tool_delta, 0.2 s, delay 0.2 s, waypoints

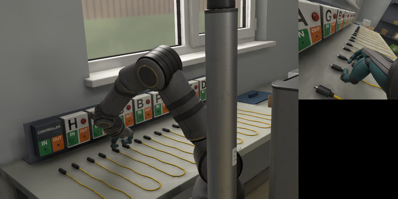R -130 460 1115, -28 89 36, 78 0 62, 10, tips 14 23 90, 15 55 92, 5 37 63. Base. Camera 487, -2 25 97, 100 6 0

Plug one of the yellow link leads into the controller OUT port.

R491498533501500500501t500500500i500500500m499499500 B500501501
